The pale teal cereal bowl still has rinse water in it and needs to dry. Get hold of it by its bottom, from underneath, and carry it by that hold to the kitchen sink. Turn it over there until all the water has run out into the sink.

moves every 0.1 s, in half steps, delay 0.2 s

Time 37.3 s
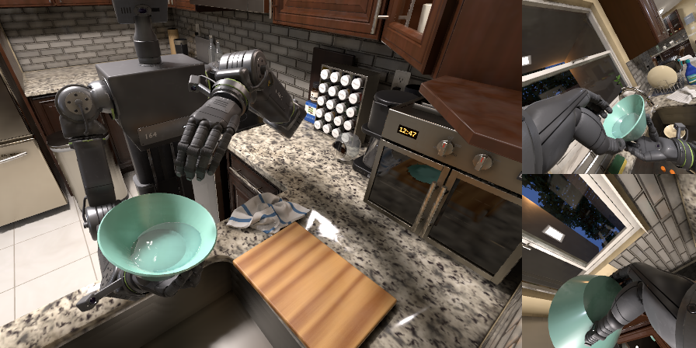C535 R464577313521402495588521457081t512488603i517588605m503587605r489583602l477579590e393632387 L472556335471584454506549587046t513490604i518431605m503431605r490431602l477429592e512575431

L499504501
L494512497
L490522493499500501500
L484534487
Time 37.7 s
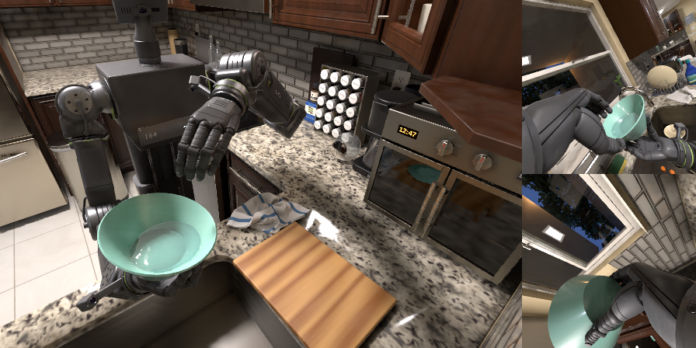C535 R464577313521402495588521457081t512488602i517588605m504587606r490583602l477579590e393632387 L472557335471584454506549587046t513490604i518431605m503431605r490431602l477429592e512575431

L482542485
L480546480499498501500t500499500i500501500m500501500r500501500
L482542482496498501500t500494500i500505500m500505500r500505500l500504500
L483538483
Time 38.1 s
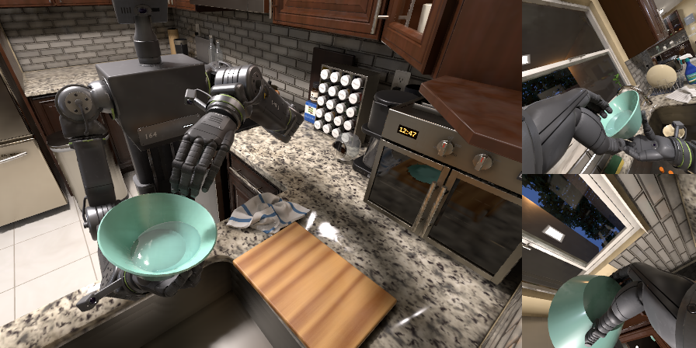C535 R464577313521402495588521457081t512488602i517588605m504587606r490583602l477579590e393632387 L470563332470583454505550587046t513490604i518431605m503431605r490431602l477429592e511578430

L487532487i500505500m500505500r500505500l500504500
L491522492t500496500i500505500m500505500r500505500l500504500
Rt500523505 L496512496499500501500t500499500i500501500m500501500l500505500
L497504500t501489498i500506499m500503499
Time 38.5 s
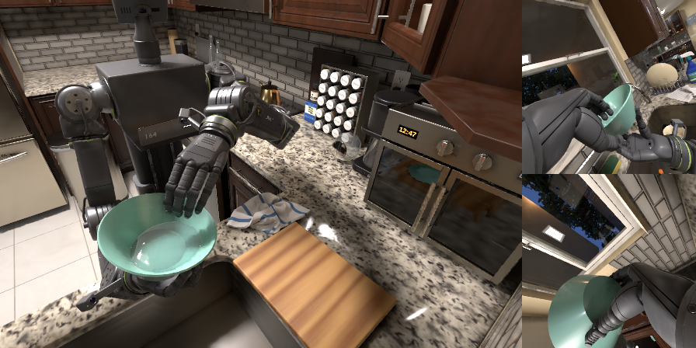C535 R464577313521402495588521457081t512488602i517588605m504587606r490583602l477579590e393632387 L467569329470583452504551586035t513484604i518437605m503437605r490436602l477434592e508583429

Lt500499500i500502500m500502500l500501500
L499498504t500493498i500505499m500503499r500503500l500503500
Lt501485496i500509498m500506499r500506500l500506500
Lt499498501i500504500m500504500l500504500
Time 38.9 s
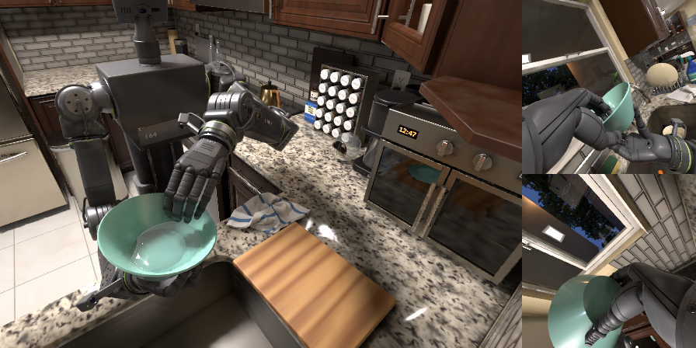C535 R464577313521402495588521457081t512488602i517588605m504587606r490583602l477579590e393632387 L467570328469582452504551586025t513479604i518441605m503440605r490440602l477438592e508584429

Lt499502502i500501501m500504501r500505500l500505500
Lt499504503i500500502m500503501r500505500l500505500
Lt500499501i500503501m500504501r500505500
Lt500496500i500505500m500505500r500505500l500505500
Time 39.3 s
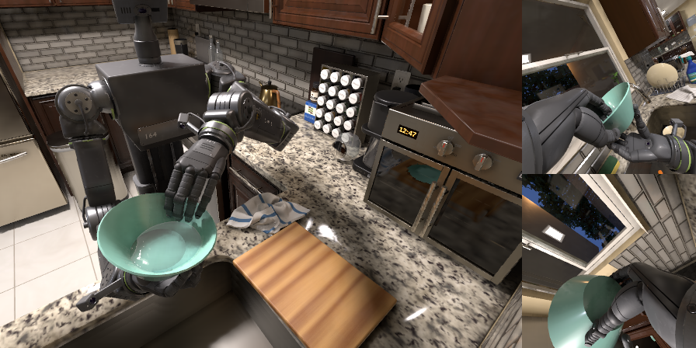C535 R464577313521402495588521457081t512488602i517588605m504587606r490583602l477579590e393632387 L466570328469582452504552586017t512475604i518446605m503445605r490447602l477445592e508584429

Lt500495500i500506500m500506500r500505500l500505500
Lt500495500i500506500m500506500r500506500l500506500
Lt500495500i500506500m500506500r500502500l500500499
Lt500498500i500507500m500506500r500500499
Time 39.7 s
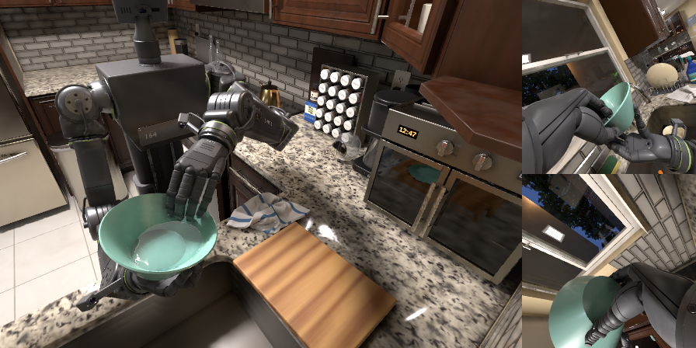C535 R464577313521402495588521457081t512488602i517587605m504587606r489583602l477579590e393632387 L466570328469582452504552586007t513471605i518451606m503451606r489451603l477449592e508584429

Rt501523505i500488503m500489501 Lt501489496i500506497m500503498r500503499l500502499
Lt503475488i499513493m501505496r501505498l500501500
Lt503472486i499514493m501505496
Lt503472486i499515493r501506498l500501500
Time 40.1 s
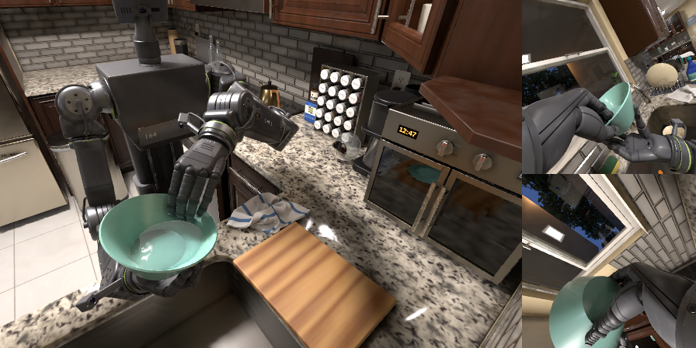C535 R464577313521402495588521457081t512488602i517587605m503587606r489583602l477579590e393632387 L466570328469582452504552586000t513468604i518455605m503456605r489453603l477450591e508584429

R501498504500500503500 L501500504500500503500t503470483i497517492m500506497
R506500503500500508500 L507502504503498508500t502472485i496516492m500505497
R511504503500496517500 L517510503506496517500t504471484i501517492r501506497l501502499
R516508501500494528500 L525516500509496528500t504468480i499519490m500506496r501507497l501503499
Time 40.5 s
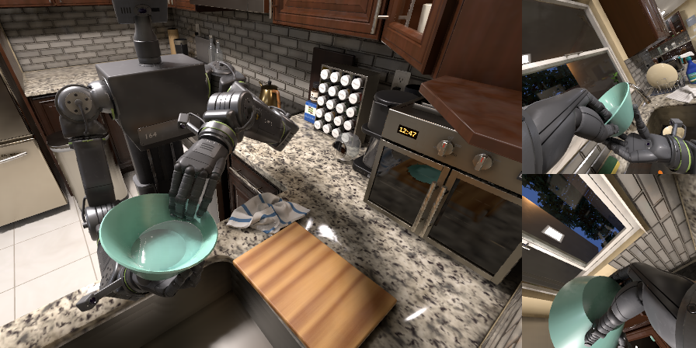C535 R464577313522402495588522457081t512488602i517587605m503586606r489583602l477579590e392632387 L467570328469582452504552586000t513467604i516455605m504457604r490453603l477450592e508584429

R520512500502492535500 L530522498511496537500t504466479
R520514500503490542500 L533526498514496542500r500506497l500501500
R517514500504490544500 L531526500514496542500
R514514500503490542500 L527526501516496541500
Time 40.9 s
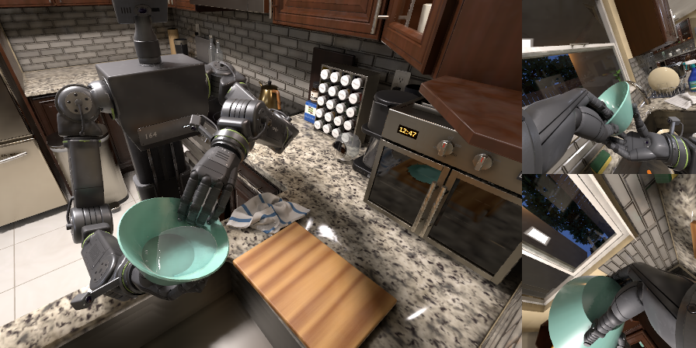C535 R467579313537407495584536460081t513488603i517587605m503586606r489583602l477579590e385631382 L470573328457579456494547588000t514467604i518455605m503457604r490453602l478451591e508587430

R513510501503492540500 L523522500514496540500
R510510501503492540500 L521522501514498540500
R508508503504494541500t498523505i500489503 L518522501514500540500
R506508503504494541500 L514522503514500540500
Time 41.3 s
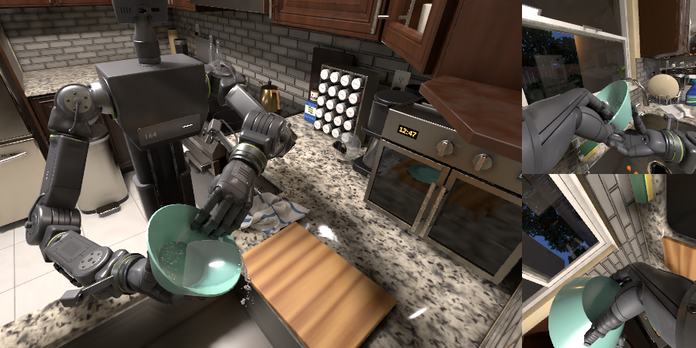C535 R471583313559419495575557466081t513488603i517587605m503586606r489583602l477580590e371622371 L475577327440570461482536592000t514467604i518455605m503456604r489453602l478451591e508591431

R503508503506494540500 L510524501514502537500m501506498r501505498
R501508501504494538500 L507524501514502537500
R500506503504494538500 L506524503513504538500
R500506503506494540500t497522505 L503522503514506540500
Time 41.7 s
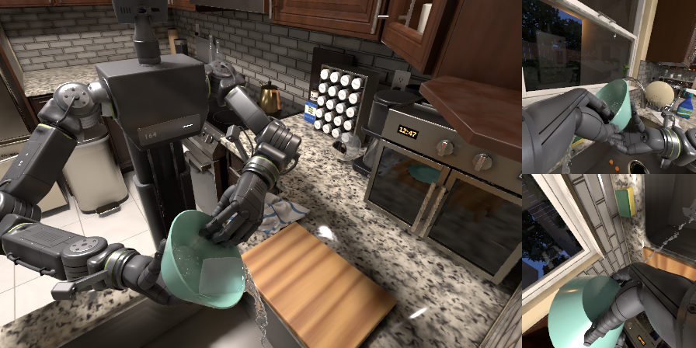C535 R472586313576436495561574471081t513488602i517587605m503586606r489583602l477580590e360605359 L477580327426558466476524594000t514467604i518455605m504456604r490453602l478451591e506594432

R497506503507494541500 L501522501514506542500
R496506504509496542500 L499524501514508542500
R496504504507496544500e510390482 L497524503514508545500
R497502506509496545500 L497524506513508547500
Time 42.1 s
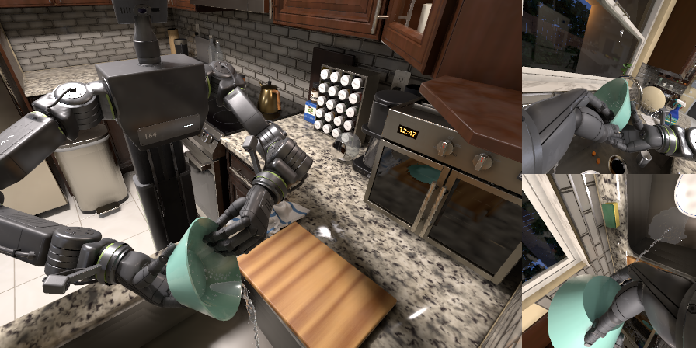C535 R472589313590457495541589478081t513488602i517587605m503586606r489583603l477580590e355578351 L478584327412539473474509596000t514467604i518455605m504456604r490453602l478451591e503598431

R500500506507496547500e524410493 L497522508513506547500
R503498508507498547500 L497520508510502547500
R504496510507498547500 L499518510512502548500
R504496513509500545500 L497518511512502548500
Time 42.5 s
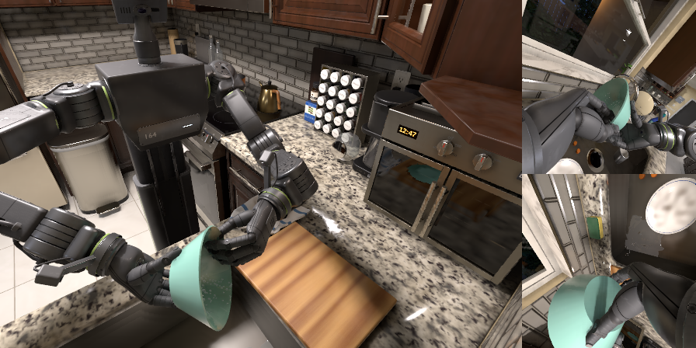C535 R471591313598480495519597483081t511488602i517587605m503587606r489583603l477580590e356566350 L478587327405519477476497597000t514467604i518455605m504456605r490452602l478451591e501600431

R504496513510500547500 L497514511512504548500e487522504
R507494513510500547500e551450500 L499514513510504547500e494520506
R509494514509500548500e558450501 L499512513509504548500t502466479i498520489r500505498l501501500e494518506
R510492516507500547500e562452503 L500512514509506548500
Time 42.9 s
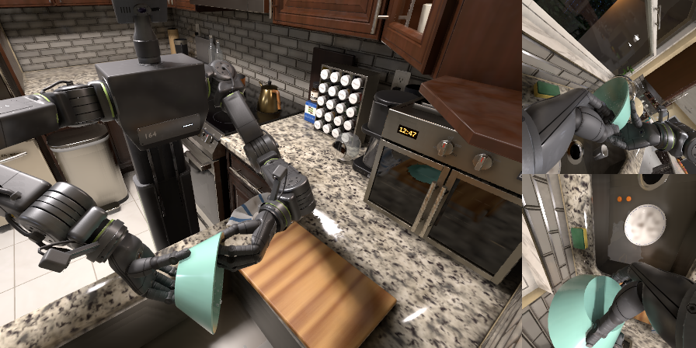C535 R470592314600507495493599489081t511488602i517587605m503587606r489583603l477580590e360555350 L479589328403495477478484596000t514467604i518455605m504456605r490452602l478451591e497605432

R510492518507502547500t502522505i501489503r500497500e566456504 L499510516510506549500
R510490518509502545500e572460507 L497510517509508548500e489516506
R510490518509502545500 L499508516509508548500
R513490518507502547500 L500508517509508548500
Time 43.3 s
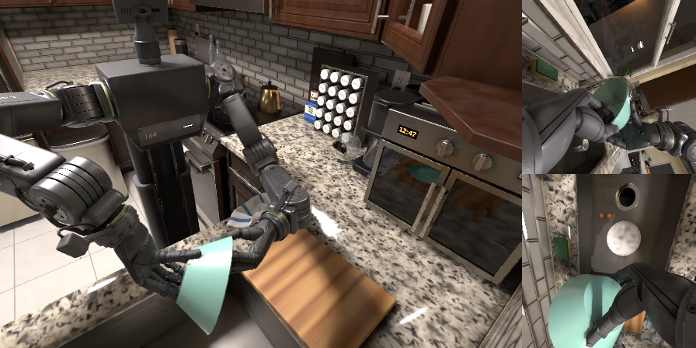C535 R470593315594534494466594496081t511488602i517587605m503587606r489583602l477580590e368546350 L480591329408470477485473595000t513467604i517455605m504455605r489452602l479451591e496609434

R514490520507504547500 L500506517507510547500e486514506
R514492520507506544500 L499506518506510545500e489514506
R514492520506504537500t502522505r500496501 L500504517504510538500
R511494517506502528500 L497502514504508530500
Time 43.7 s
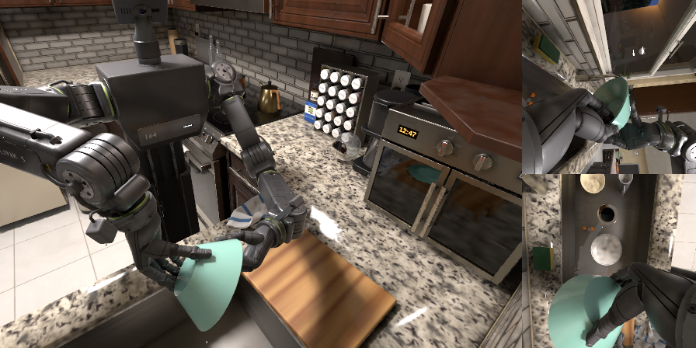C535 R471592317581558495442581502081t511488603i517587605m503587606r489583602l477580590e380540352 L481593331418447477496465594000t513467604i517455605m504455605r489452602l479451591e494613436

R509496514503502517500e547490513 L497498511501506518500
R507498510
Rt503521505r500497500 L494494506499504504500
R506498506500498500500
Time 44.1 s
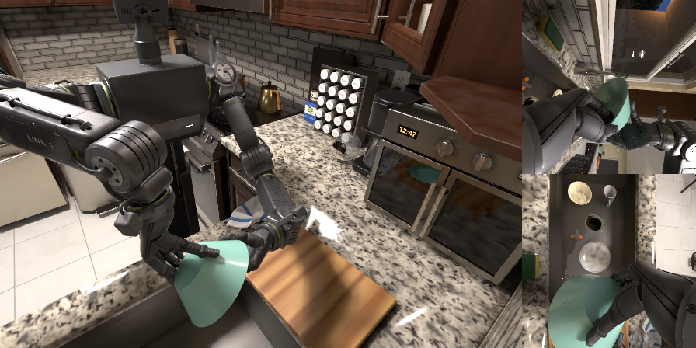C535 R472592319571570495430571506081t511488602i517587605m503587606r489582603l477580590e390537354 L482593332427436477504463593000t513467604i517455605m504455605r489452602l479451591e493615437

L494494506
hold
L494494506499502499500
R504502504499496493500 L496492504497502494500
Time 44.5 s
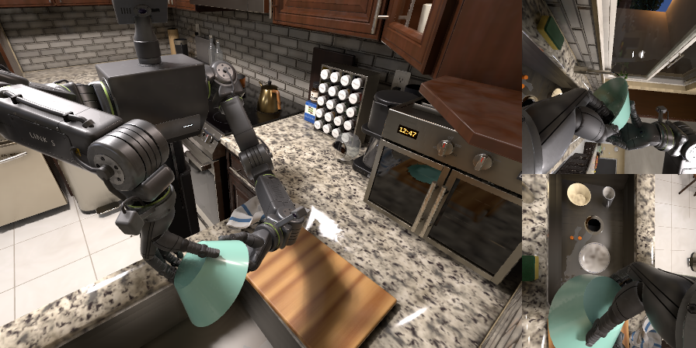C535 R471592319570571494429570506081t511489603i517587605m503587606r489582602l477580590e391536355 L482593332428435478505462593000t513467604i517455605m504455605r489452602l479451591e493615437

R504502501497496483500 L496488501496500484500t503467480l499501499
R504502496496494470500 L494484497494498472500
R503502492494492460500 L494480492491496460500
R503504489493492453500 L493480490491496455500
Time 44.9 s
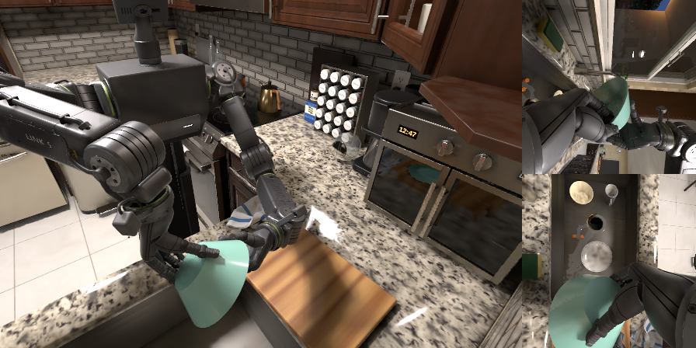C535 R472592318574567494433574504081t511489603i517587605m503587606r489582602l477580590e390536354 L482593332425438477502463593000t513467604i517455605m504455605r489452602l478451591e493615437

R503504489490492451500 L494478489488498452500
R506502489490492451500 L494478492490498451500e527454481
R507500490490492451500 L494476492490498451500e525454483
R508498491491494449500 L496476493490498451500e524456484
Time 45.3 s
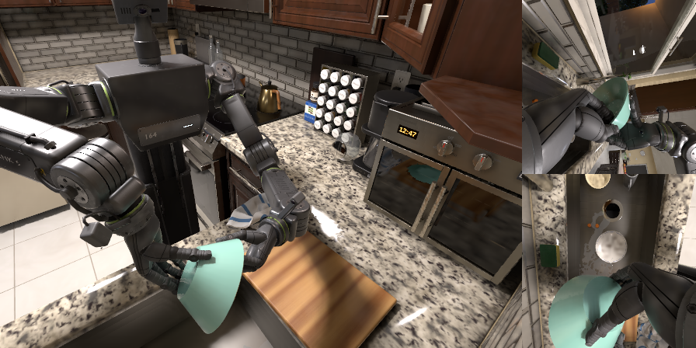C535 R472592315590543494456590497081t512489603i517587605m503587606r489582602l477580590e376542351 L481591329411461477489470595000t513467604i517455605m504455605r489452602l478451591e498609434

R508496491488496449500t503521505r500496501 L494476494488500452500e518456482
R508496491488496449500 L494476494487502451500e515454482
R510494493488496449500 L494476494488502449500
R511494494488498449500 L494476497490500451500
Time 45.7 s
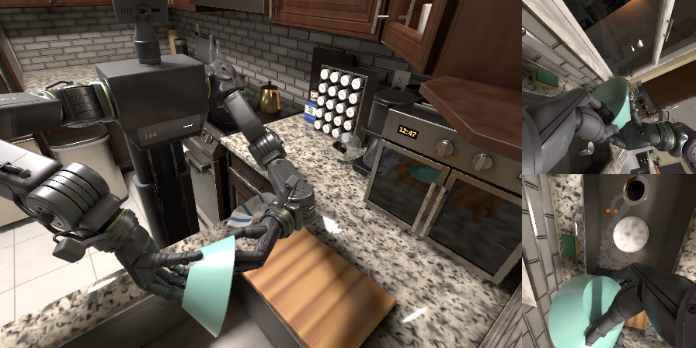C535 R472591313598520494480598492081t512489603i517587605m503587606r489582602l477580590e368547350 L481589327404483476480478596000t513467604i517455605m504455605r489452602l478451591e501604433

R513490496488498452500 L494476497488496452500
R513488499488500452500 L494476500490492453500
R513486499488500455500 L494476503488488455500
R513486501488502455500 L493476504488486455500
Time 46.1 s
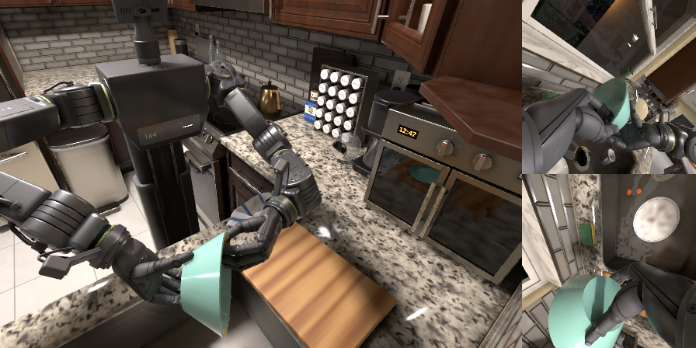C535 R473590311600492495507599485081t512489603i517587605m503587606r489582603l477580590e362556349 L481586325404508474474491596000t513467604i517455605m504455605r489452602l478451591e505598432

R513486501490502456500 L493476504486486455500
R513484501491504455500t501520504m500488500 L493474504484486453500
R513482501491504455500 L494474506483486455500
R510480501491504455500 L494474506483486455500m499505497l501501500
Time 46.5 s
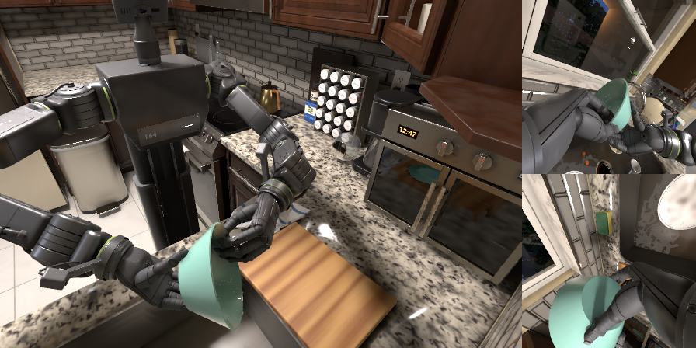C535 R475588310594467496532592479081t514489603i518587605m503587606r489583602l477580590e359568349 L481583325412530464465507593000t513467604i517455605m504456605r489452602l478451591e509594434

R507480504493506456500t499521504 L493474507483488455500
R504480504494506455500 L492474506480488455500
R501480504493508453500 L489474506480490455500
R499480504493508453500 L483474506479490453500m501504499r501504499e510482504
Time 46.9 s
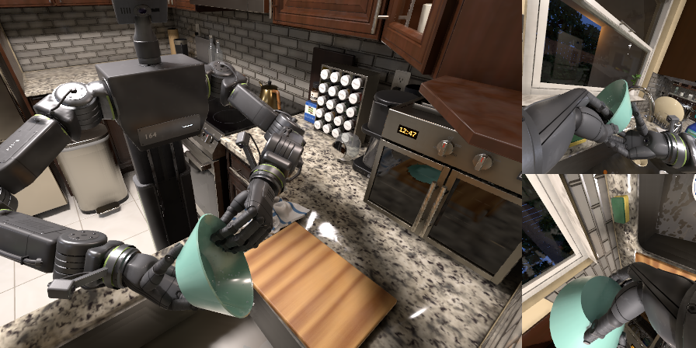C535 R477584310583444496553580473081t514489603i518587605m503587606r489583602l477580590e360588352 L481579325425547453461526588000t513467604i517455605m503456604r489453602l478451591e513591436

R494480503494508452500t498520504 L482474507477492455500
R490480504496508453500 L479474507477494455500
R489480506496510453500 L476474507477496455500
R484480507497510452500 L473472507476496456500
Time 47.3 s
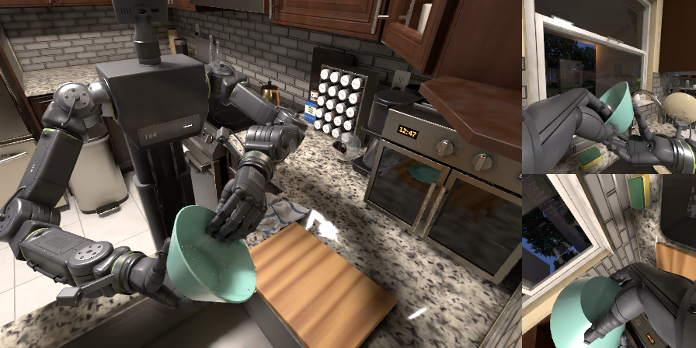C535 R476580310565424496571563468081t513489603i518587605m503587606r489583602l477580590e368610361 L479575325442558443466546582000t513466604i517455605m504456605r490452602l479451591e515588437

R483480509496510451500 L470472507476498456500t502468481m500505498r500505498
R480478509496510451500 L468472507474498458500
R479478510496510453500 L466472509476500459500
R480482509498510462500 L472476509480502466500
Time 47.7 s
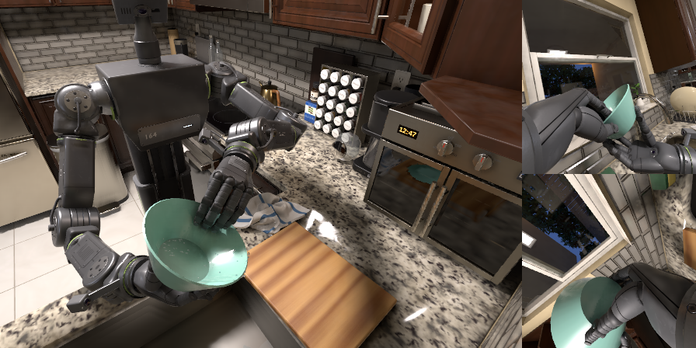C535 R472576310540408496584538461081t513489603i518586605m503587606r489583602l477580590e387627376 L475571325460562432481566572000t513466604i517455605m504457605r489452602l479449591e515588436

R486486509498508470500t498514504i500494502m501492501r501497501 L479482507486502475500
R490490507t499504501i500498500m500498500r500499500l500501500 L486488506
Rt500499500i500501500m500501500r500501500 Lm500504497r501506498
Rt500499500i500502500m500502500r500502500l500501499 L497496503
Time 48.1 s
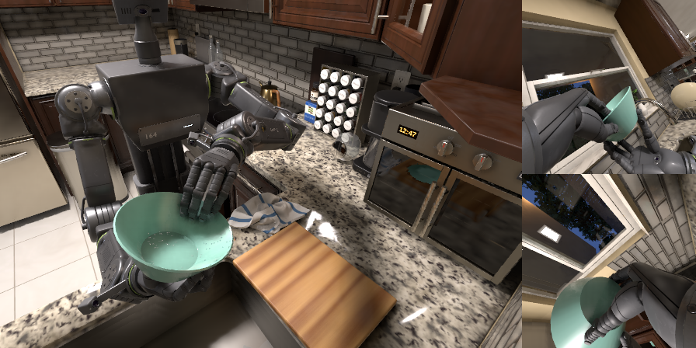C535 R469574310523403496587523457081t513489603i517586605m503587606r489583603l477580590e395629383 L471568326469561427493575566000t513466604i517455605m504457605r489452602l478448592e514588436

R499498504t500498499i500503499m500502499r500503500l500502499
Rt499497499i500502499m500502499r500503500l500503499
Rt499493497i500506497m500506497r500508498l500507497
Rt500493496i501509494m500510494r500513495l500511493
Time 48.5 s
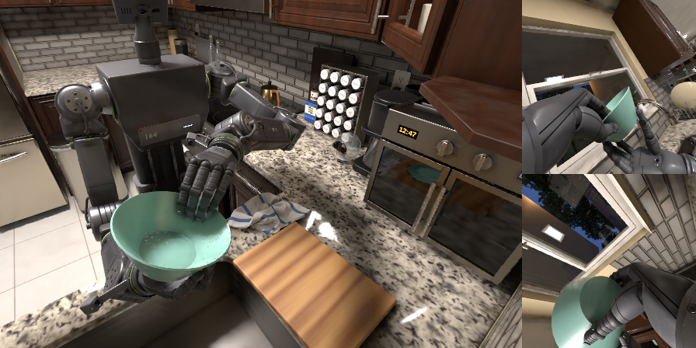C535 R468574310521402496588521456081t513487602i517590604m503590605r489586602l477582589e397630384 L471568326469561427494575565000t513466604i517454605m504456605r489453603l478449591e514587435

Rt500496497i501509494m500510494 Lt501470482r501506498l499504499
Rm501506496r501506497l500507495 Lt499477488i499518491m500501499r501504498
Ri500501500m501501499 Lt498479489m500501500
Ri500498501m500498501l499504497 L499496504497500500500t499475487i499521490m500502500l500503499
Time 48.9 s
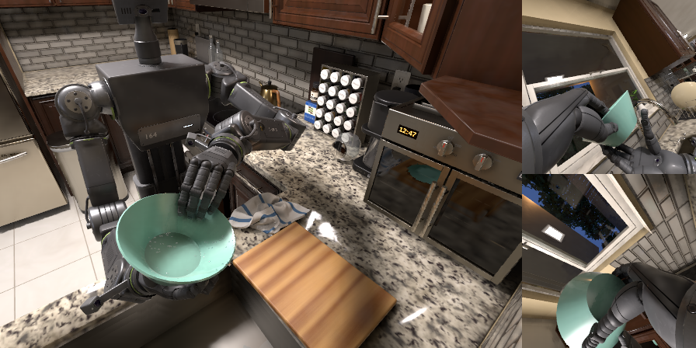C535 R468574311521402496588521456081t513480599i518598598m503600599r489598598l478590584e397630384 L471568326470561427494575566000t514465603i517453606m504457604r490454602l478451591e514588435

R499500504t500498499i500499501m500499501r500501499l499505496 Lt499472484i498522489m500504499l500504499
R499506504t499493496i500506496m500505496r500507495l498508494 Lt500470483i498523488m500504498
R496518504t498489492i500512491m500511492r500510493l497513487 Li498524487
R490538504m500510492r500508494 Lt499471483l501503499
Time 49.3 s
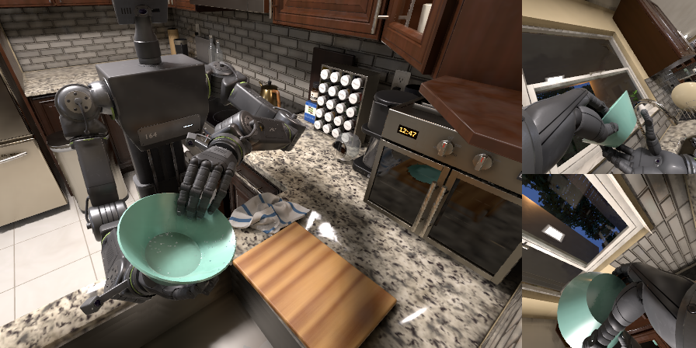C535 R468574311521402496588521456081t513480599i518598599m503600600r490599597l477593582e397630384 L471568326470561427494576565000t514465603i517453606m503457605r490455602l478452591e514588435

R486554506501500499500t501494495r500507494
R482564510t502497496
R480560514
R480542517t500499498e485512516
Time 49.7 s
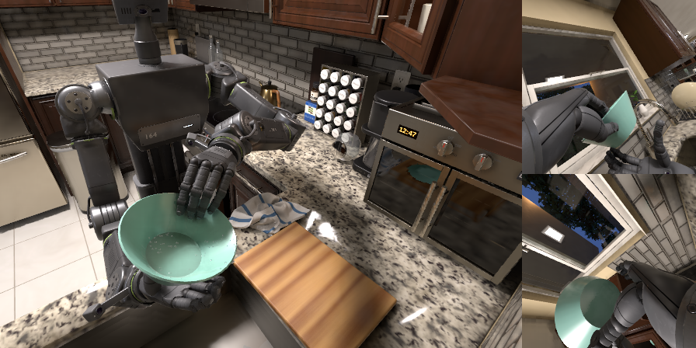C535 R466582311521402495588521456081t512469591i518610590m503610591r490610589l474605571e397632387 L471568326470561427494576565000t515465603i518453606m503457605r490455602l479452591e514588435

R482518518e483510509
Re489504503
hold
hold
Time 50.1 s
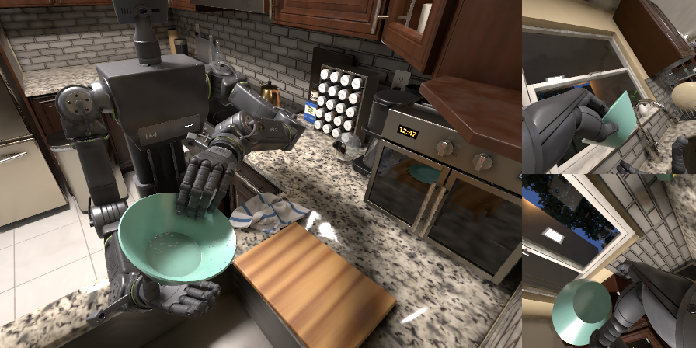C535 R464587313520402495588521456081t512469589i518610590m503611591r490611588l474605570e395634390 L471568326470561426494576565000t515465603i518453606m503457605r490455602l479452591e514588435

Lt498472484r500502500
hold
hold
hold
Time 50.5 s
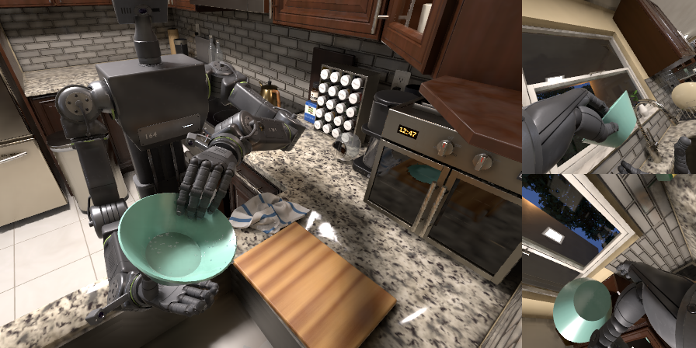C535 R463588313520402495588520456081t512469589i518610590m503611591r490611588l474605570e394634390 L471568326470561426494576565000t514465603i518453606m503457605r490455602l479452591e514588435

R499498504 Lt497472484r500503499
R499500504
hold
hold
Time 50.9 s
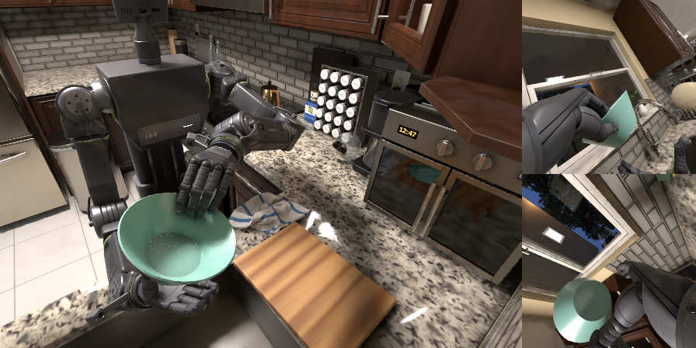C535 R463588314520402495588520456081t512469589i518610590m503611591r490611588l474605570e394634390 L471568326470561426494576565000t514465603i518453606m503457605r490455602l479452591e514588435

hold
L506498511501498496500
L516498521501498490500
L531500539504496482500
